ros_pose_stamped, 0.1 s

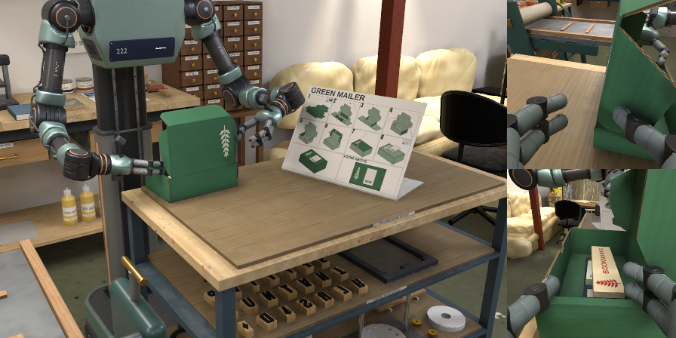R 404 -102 98, 1 98 -20, 99 2 12, 64, tips 0 -41 145, 12 39 147, -12 41 146. L 502 156 161, 19 -89 -43, -98 -19 -4, 45, tips 0 30 145, 12 -32 147, -12 -32 147. Base. Camera 1845 -741 636, -78 53 -33, 57 82 0
right_pose: {position: {x: 0.4041, y: -0.1025, z: 0.0978}, orientation: {x: -0.514, y: -0.579, z: -0.475, w: 0.418}}
right_gripper: {position: 0.0640}
right_thumb: {thumb_x: 0.0000, thumb_y: -0.0409, thumb_z: 0.1450}
right_index: {index_x: 0.0115, index_y: 0.0394, index_z: 0.1465}
right_middle: {middle_x: -0.0115, middle_y: 0.0409, middle_z: 0.1462}
left_pose: {position: {x: 0.5017, y: 0.1559, z: 0.1607}, orientation: {x: 0.645, y: -0.545, z: 0.423, w: 0.329}}
left_gripper: {position: 0.0451}
left_thumb: {thumb_x: 0.0000, thumb_y: 0.0303, thumb_z: 0.1448}
left_index: {index_x: 0.0115, index_y: -0.0321, index_z: 0.1465}
left_middle: {middle_x: -0.0115, middle_y: -0.0316, middle_z: 0.1466}
base: {forward: 0.0000, left: 0.0000, turn_left: 0.000}

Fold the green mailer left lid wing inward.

right_pose: {position: {x: 0.4035, y: -0.1045, z: 0.0863}, orientation: {x: -0.519, y: -0.577, z: -0.475, w: 0.414}}
right_gripper: {position: 0.0655}
right_thumb: {thumb_x: 0.0000, thumb_y: -0.0429, thumb_z: 0.1460}
right_index: {index_x: 0.0115, index_y: 0.0414, index_z: 0.1465}
right_middle: {middle_x: -0.0115, middle_y: 0.0385, middle_z: 0.1460}
left_pose: {position: {x: 0.4923, y: 0.1349, z: 0.1588}, orientation: {x: 0.619, y: -0.533, z: 0.437, w: 0.377}}
left_gripper: {position: 0.0501}
left_thumb: {thumb_x: 0.0000, thumb_y: 0.0353, thumb_z: 0.1458}
left_index: {index_x: 0.0115, index_y: -0.0325, index_z: 0.1466}
left_middle: {middle_x: -0.0115, middle_y: -0.0320, middle_z: 0.1466}
base: {forward: -0.0001, left: 0.0000, turn_left: 0.000}
